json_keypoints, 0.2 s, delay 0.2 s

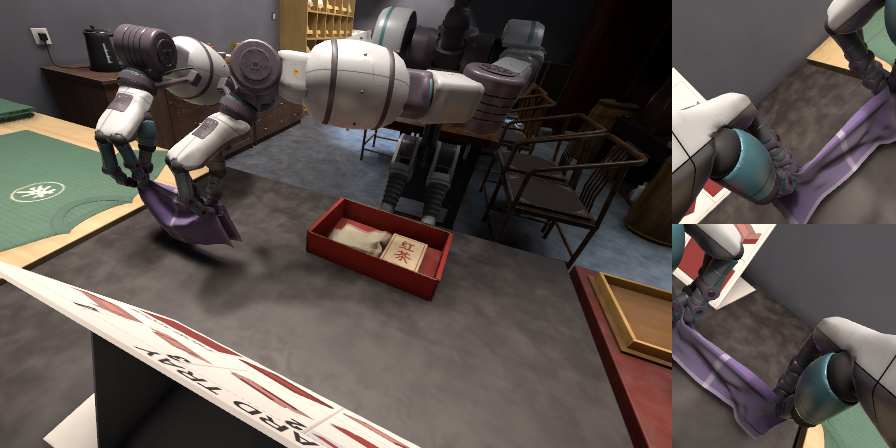R 889 -477 958, 1 0 -100, 99 15 1, 0, tips 17 47 154, 28 62 154, 6 66 155. L 902 -301 957, 0 -1 -100, -96 28 -1, 0, tips 22 -46 154, 32 -62 155, 6 -60 154. Base. Camera 1273 85 1271, -78 -27 -56, -38 92 10
{"right": {"points": [888.4, -477.3, 1078.3, 879.3, -478.6, 958.3, 899.1, -475.6, 958.4], "thumb": [16.7, 47.2, 153.7], "index": [28.0, 61.5, 154.5], "middle": [6.3, 65.7, 155.4]}, "left": {"points": [901.3, -300.4, 1076.9, 892.1, -298.5, 956.8, 911.3, -304.2, 956.9], "thumb": [21.6, -45.5, 154.1], "index": [32.2, -62.1, 154.9], "middle": [6.2, -60.4, 153.7]}, "base": [0.0, 0.0, 0.000]}

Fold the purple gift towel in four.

{"right": {"points": [894.2, -476.1, 1083.3, 883.5, -478.2, 963.4, 903.2, -475.0, 963.2], "thumb": [24.1, 74.7, 143.6], "index": [28.5, 44.8, 147.4], "middle": [6.4, 56.3, 150.4]}, "left": {"points": [901.9, -297.5, 1082.7, 892.5, -295.5, 962.7, 911.7, -300.9, 962.8], "thumb": [23.9, -71.2, 144.6], "index": [28.9, -46.0, 148.0], "middle": [6.6, -54.1, 150.4]}}
